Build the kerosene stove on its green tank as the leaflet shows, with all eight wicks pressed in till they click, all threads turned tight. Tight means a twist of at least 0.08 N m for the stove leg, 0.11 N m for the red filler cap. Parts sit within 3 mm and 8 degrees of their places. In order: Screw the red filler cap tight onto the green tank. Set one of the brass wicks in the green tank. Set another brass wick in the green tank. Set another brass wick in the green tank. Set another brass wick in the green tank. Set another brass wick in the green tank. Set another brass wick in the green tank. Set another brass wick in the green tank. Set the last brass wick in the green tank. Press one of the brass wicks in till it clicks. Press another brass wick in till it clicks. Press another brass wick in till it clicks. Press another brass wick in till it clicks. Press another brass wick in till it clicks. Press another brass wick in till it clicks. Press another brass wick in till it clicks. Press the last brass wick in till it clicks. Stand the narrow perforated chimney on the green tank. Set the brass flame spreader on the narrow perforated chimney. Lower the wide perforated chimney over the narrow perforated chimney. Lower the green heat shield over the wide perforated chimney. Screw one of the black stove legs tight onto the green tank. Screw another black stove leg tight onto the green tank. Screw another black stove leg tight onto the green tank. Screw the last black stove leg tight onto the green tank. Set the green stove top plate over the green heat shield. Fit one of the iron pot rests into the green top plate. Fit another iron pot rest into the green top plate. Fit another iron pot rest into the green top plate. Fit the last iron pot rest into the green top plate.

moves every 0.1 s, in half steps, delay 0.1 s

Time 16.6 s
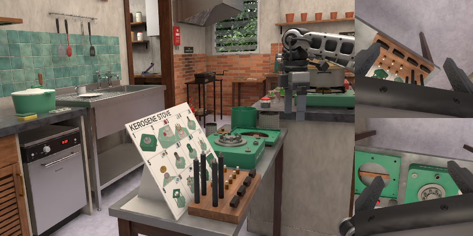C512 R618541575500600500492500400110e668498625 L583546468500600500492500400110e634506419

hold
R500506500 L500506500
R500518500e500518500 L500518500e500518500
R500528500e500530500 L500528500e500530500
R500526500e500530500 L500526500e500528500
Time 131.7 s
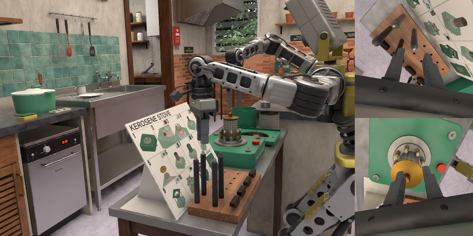C512 R560556580499600500600501504031e612489626 L516562466500600500479500598032e578527435

R567506581
R567510581
R565514580
R565514580
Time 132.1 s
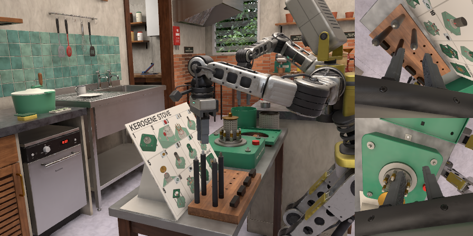C512 R575557598499600500600501504031e626487643 L516562467500600500479500598032e578527435

R567514581
R567514581
R565514580e588522546
R565514580
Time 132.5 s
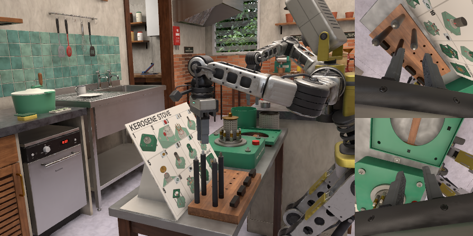C512 R590560616499600499600501504031e644492657 L516562467500600500479500598032e578527435

R565514580
R565514580
R565514580e594566527
R565514580e593574518
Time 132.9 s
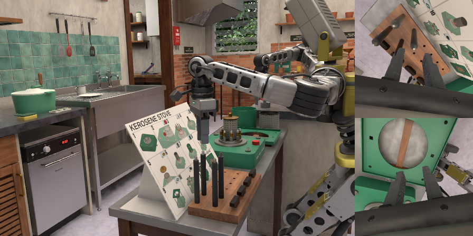C512 R602563632499600499600501504031e666501666 L516562467500600500479500598032e578527435

R567514581
R566514583
R564514582
R564516582
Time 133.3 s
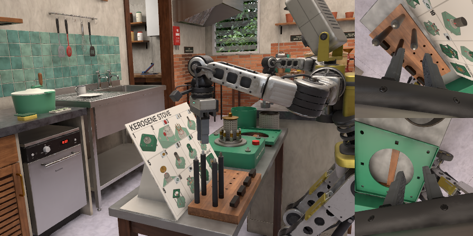C512 R617567649499600499600501504031e687518668 L516562467500600500479500598032e578527435

R564516582
R564518582
R563520580
R556522569e538526476
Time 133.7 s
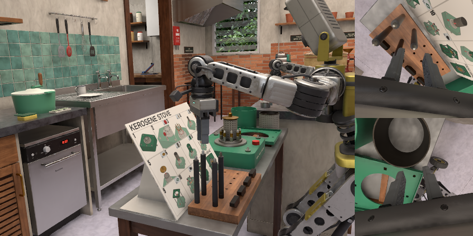C512 R631571667499600499600501504031e702533663 L516562467500600500479500598032e578527435

R541524553e530512481
R523518531e517508489
R508508513e503504497
hold
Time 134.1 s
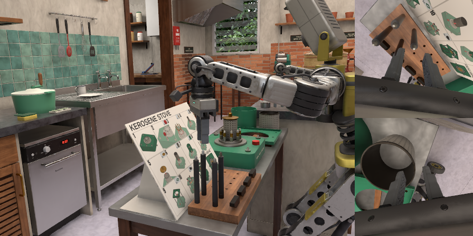C512 R641576679499600500600501504031e708538659 L516562467500600500479500598032e578527435

hold
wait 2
R500522500
R500546500
R500558500
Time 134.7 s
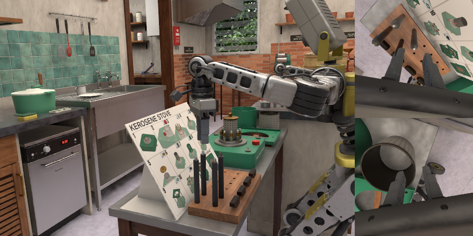C512 R641577679500600500600500504031e708538659 L516562466500600500479500598032e578527435

R500558500
R500540500
R499516502
R500504500
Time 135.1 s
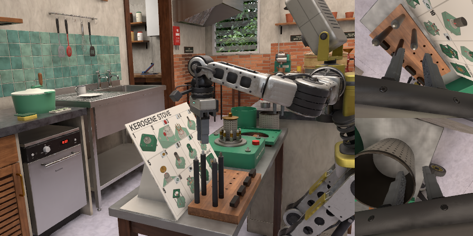C512 R641589679500600500600500504031e710538658 L516562467500600500479500598032e578527435

hold
R500500500
R500500500500500500469
hold
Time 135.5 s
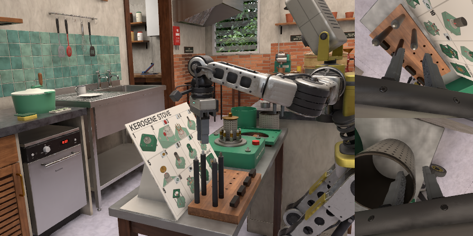C512 R641589679500600500600500504031e710538658 L516562467500600500479500598032e578527435

hold
hold
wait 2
R500492500
R498480499
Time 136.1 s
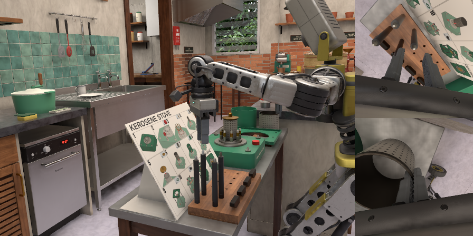C512 R641589679500600500600500504003e710538658 L516562467500600500479500598032e578527435

R490454488
R480430472
R466426452500498500500
R455434437
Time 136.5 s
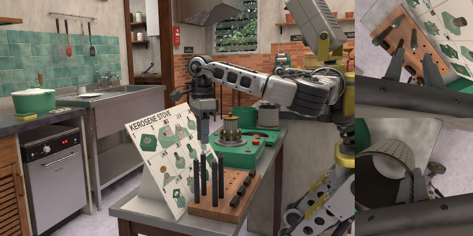C512 R638578674500600500600500504003e708537659 L516562467500600499479500598032e578527435

R449444429500498500500
R447452424
R443458420500498500500
R442460418
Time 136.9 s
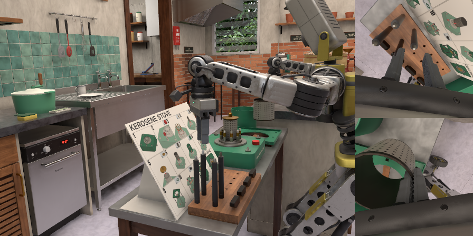C512 R626566658500600501600500506003e698528665 L516562467500600499479501598032e578527435

R444462418497498501500
R443464420497498501500e423436508
R442464420499498502500
R440464419499498502500
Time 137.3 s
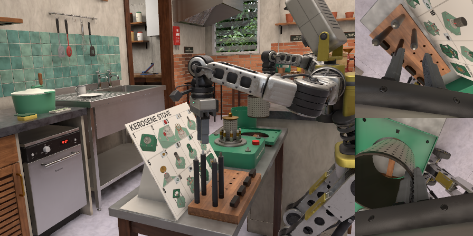C512 R614558640501600501600499508003e681515669 L516562467500600499479501598032e578527435

R442464418
R442464418499498502500
R442464420499498502500e412442467
R442464420e415444459
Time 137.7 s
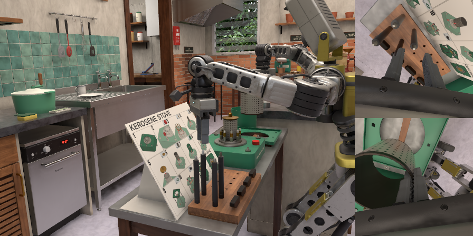C512 R603551624500600501600500509003e661502666 L516562467500600499479501598032e578527435

R442462420499498502500e417452453
R442464420499496502500e421458446
R442466418
R442466418
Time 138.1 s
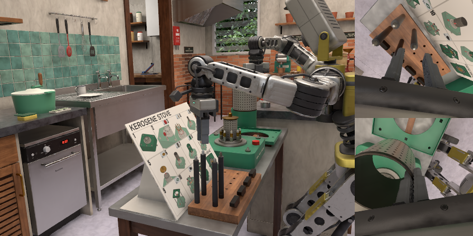C512 R588542604500600500599500511003e642490656 L516562467500600499479501598032e578527435

R442470418500498500500
R440478417
R440496417499498502500
R445516421
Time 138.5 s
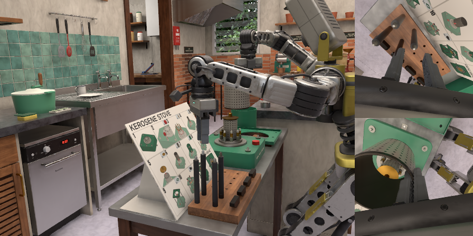C512 R575536585501600501599499512003e625485640 L516562467500600499479501598032e578527435

R459546443499498502500
R474570465
R488572485499498502500
R497558497
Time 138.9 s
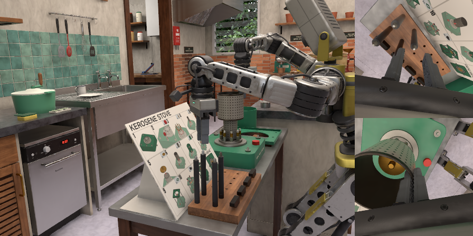C512 R567548574501600500599499513003e614488629 L516562467500600499479500598032e578527435

R500530500
hold
R500500500
hold
R500502500
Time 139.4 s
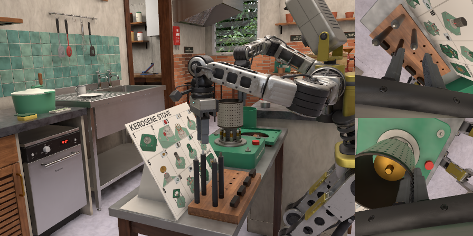C512 R567554574500600500599500514003e612491629 L516562467500600500479500598032e578527435

R500510500
R500522500
R501540498
R500554500
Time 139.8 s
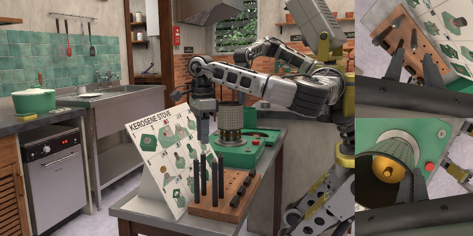C512 R567557574500600500599500514003e612492629 L516562467500600500479500598032e578527435

R500556500
R500548500
R502536501
R500524500
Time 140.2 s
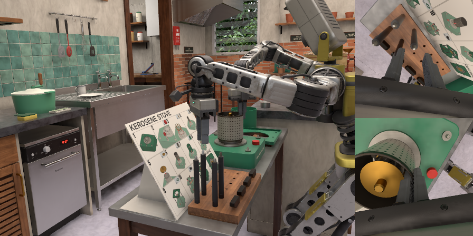C512 R567568574500600500599500514003e609497630 L516562467500600500479500598032e578527435

R500512500
hold
hold
R500500500
hold
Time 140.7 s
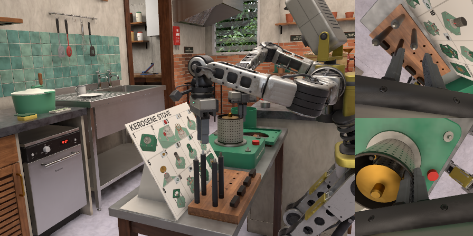C512 R567571574500600500599500514003e608498630 L516562467500600500479500598032e578527435

hold
hold
R500500500500500500500
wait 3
R500500500500500500510
R500500500500500500509
hold
hold
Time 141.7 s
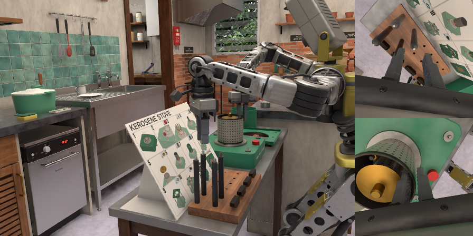C512 R567571574500600500599500514012e608498630 L516562467500600500479500598032e578527435

R500494500
R500470500
R502448507
R510456531
R522474559500500500518
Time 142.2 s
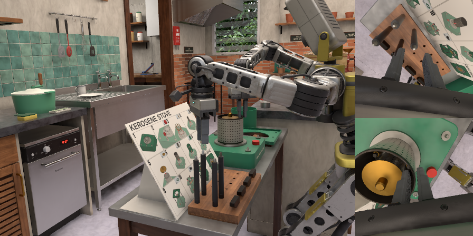C512 R567565574500600500599500514012e610495631 L516562466500600500479500598032e578527435

R532488584
R535498598
R536502602
R538504603
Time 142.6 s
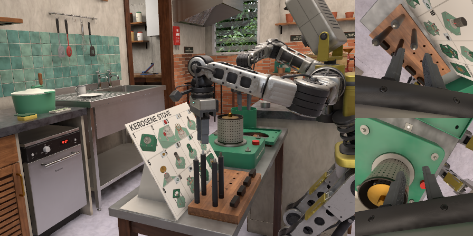C512 R573561591499600500599501514030e621495644 L516562467500600500479500598032e578527435

R538506601
R538506601
R538506603
R538506603e579524541
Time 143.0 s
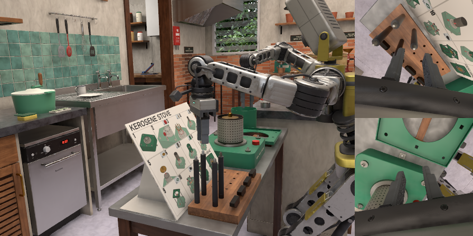C512 R582563614499600500599501514030e638499659 L516562467500600500479500598032e578527435

R538508603501500498500e578522532
R536506602
R536506602
R538506603
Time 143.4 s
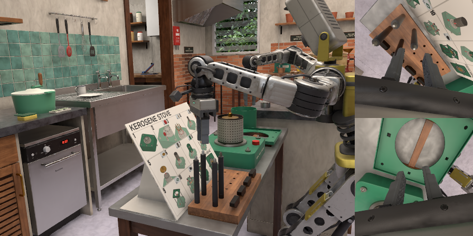C512 R590564637500600499599500514030e656505667 L516562466500600500479500598032e578527435

R538506601
R538506601
R538508603e547524504
R536508602e540518501
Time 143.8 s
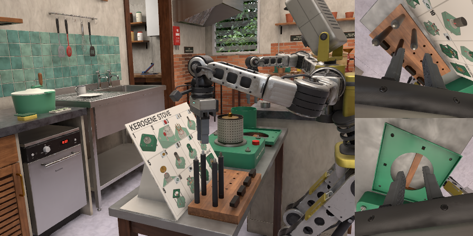C512 R599565659500600499599500514030e670512670 L516562467500600500479500598032e578527435

R536508602e536518500
R538510603e528516499
R536512600
R533514592
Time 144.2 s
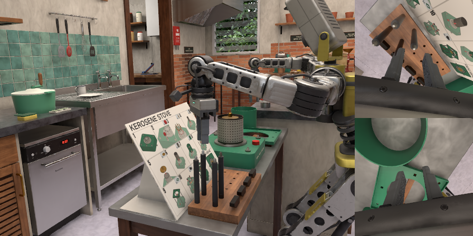C512 R607568682500600499599500514030e678516670 L516562467500600500479500598032e578527435

R525520573
R517520548
R508512524
hold
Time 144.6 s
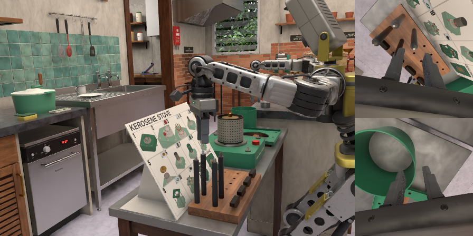C512 R613571697500600499599500514030e679519670 L516562467500600500479500598032e578527435

hold
hold
hold
R498522499
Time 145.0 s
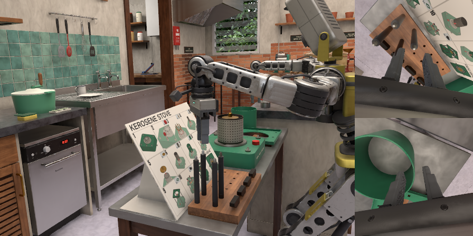C512 R614572699500600500599500514030e679519670 L516562467500600500479500598032e578527435

R496546499
R498560499
R499558497
R501538498
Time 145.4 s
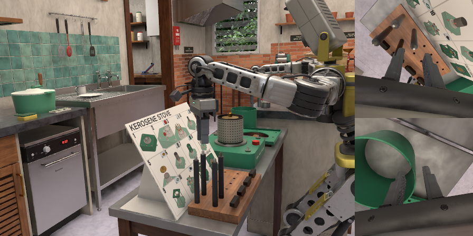C512 R613580699500600500599500514030e679521670 L516562467500600500479500598032e578527435

R500516500
hold
R500502500
R500500500500500500470
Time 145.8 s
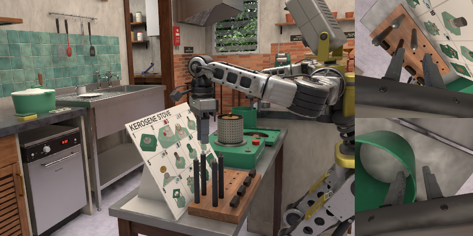C512 R613586699500600500599500514030e679522670 L516562467500600500479500598032e578527435

hold
hold
hold
hold
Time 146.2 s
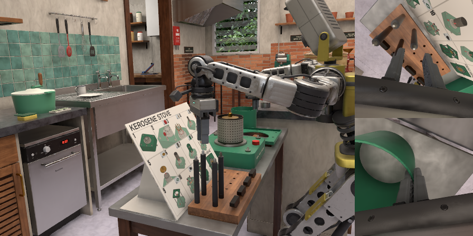C512 R613586699500600500599500514003e679522670 L516562467500600500479500598032e578527435

hold
R500492500
R500478500
R497446497e505486498
R496416492499498502500e503476497
